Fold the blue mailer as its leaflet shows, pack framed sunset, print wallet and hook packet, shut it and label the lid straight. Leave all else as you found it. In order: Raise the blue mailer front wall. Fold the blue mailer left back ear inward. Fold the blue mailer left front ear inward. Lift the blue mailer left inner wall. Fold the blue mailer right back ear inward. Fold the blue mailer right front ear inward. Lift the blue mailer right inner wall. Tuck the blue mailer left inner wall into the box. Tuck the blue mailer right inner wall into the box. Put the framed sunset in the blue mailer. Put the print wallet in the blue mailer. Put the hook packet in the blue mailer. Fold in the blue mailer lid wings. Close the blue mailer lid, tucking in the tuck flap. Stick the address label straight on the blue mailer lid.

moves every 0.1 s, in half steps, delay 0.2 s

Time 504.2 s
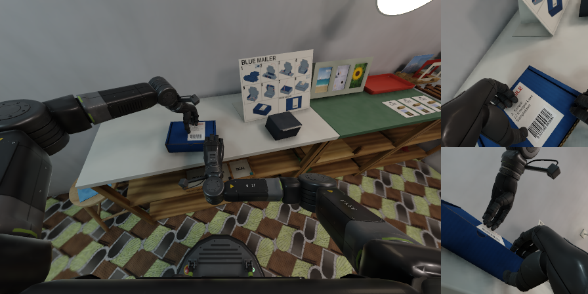C551 R487623353496563577497422563035t515521625i520572625m503572626r487573622l472574609e569606295 L467615376505598482469484406048t515485624i520422626m504424624r487420622l473418609e402552307 E500548

Rr501493498 Li500495500m500490502
R500508502 L498512500
R500498502 L498502500m500489502r499496500
R500486500 L498490502i500497500
R500476500 L500480502i500499500
R502464496t500499500i500502500m501501500r500498500l500502500e503486512 L500466498t500504500i500499500m499488501r500498500l500496500
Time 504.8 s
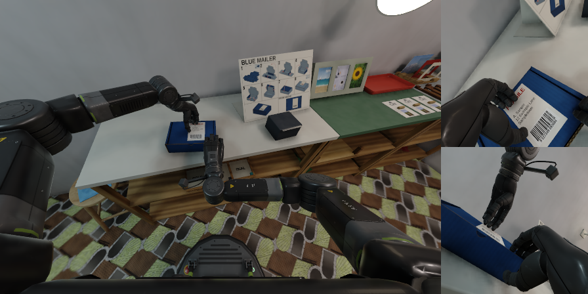C551 R487623353496563577497423563035t515521625i521571626m504571625r488572621l472574609e569606295 L467615377505598482469484406051t515486624i521417625m504422625r488418622l473418609e403552307 E500548

R515442483t500493500i500508500m500510501r499510501l500508500e515480513 L491442482t500510500i500495500m500492499r501494500l500493500
R528426465t500488500i500513500m500516501r499517502l500513500e528478509 L476424463m500498499l500494500
R547428442t500485500i500515500m500517501r500516502l501514499e544484498 L457426442m500502499
R559444427m500512500r500514500e553490488 L445442426
R566454419e559494479 L434454417
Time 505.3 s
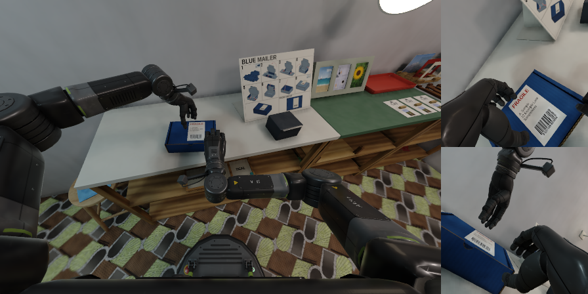C551 R490612349496564577497423564047t515515625i521579626m504577626r488576621l472582610e572602296 L464605373505598480469483406069t515493625i521412625m504408626r488411622l472411609e399547304 E500548

R568454419l500501500e557494475 L434452417m500501500l500499500
R568456419e554506463 L434454417
R565460423e546526448 L440458423l500498500
R546474448e528526457 L462472448
R521488477e511516477 L485486477
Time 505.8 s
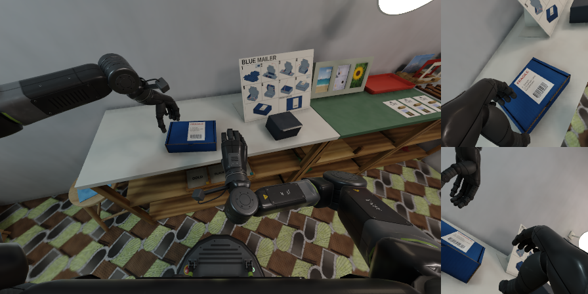C551 R505600332496564577497423564069t515505625i521589626m504589626r488590622l473591608e586601292 L450593355505598481469483406070t515495624i521411625m504410625r488410622l472410609e382542289 E500548

L500498496
hold
hold
hold
hold
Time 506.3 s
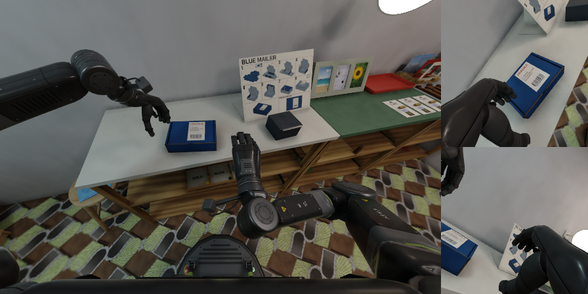C551 R511597326496564577497423564069t515505625i521589626m504589626r488590622l473591609e590604287 L445589348505598480469483406070t515496624i521411625m504411625r488410622l473410609e377542282 E500548

R502498496
hold
hold
R502500498
hold
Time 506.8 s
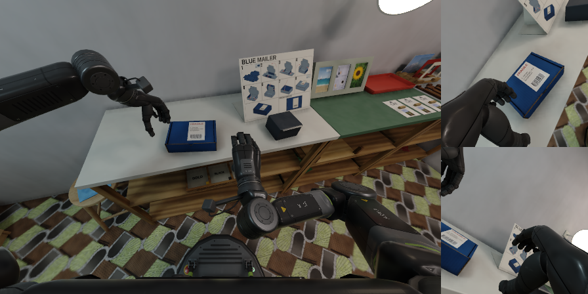C551 R511597326496564577497423564069t515505625i521589626m504589626r488590622l473591609e590604287 L446589348505598480469482406070t515496624i521411625m504411625r488410622l473410609e377542282 E500548

hold
hold
hold
hold
hold
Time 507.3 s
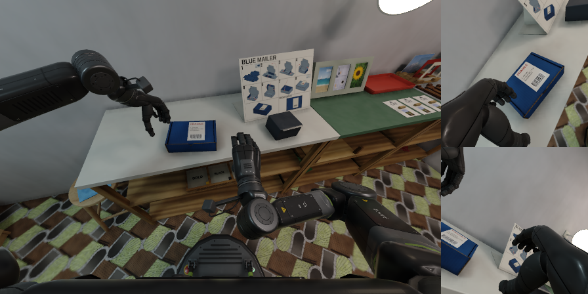C551 R511597326496564577497423564069t515505625i521589626m504589626r488590622l473591609e590604287 L446589348505598480469482406070t515496624i521411625m504411625r488410622l473410609e377542282 E500548

hold
hold
hold
hold
hold
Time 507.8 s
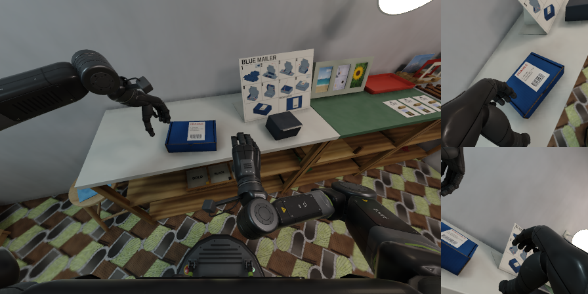C551 R511597326496564577497423564069t515505625i521589626m504589626r488590622l473591609e590604287 L446589348505598480469482406070t515496624i521411625m504411625r488410622l473410609e377542282 E500548

done
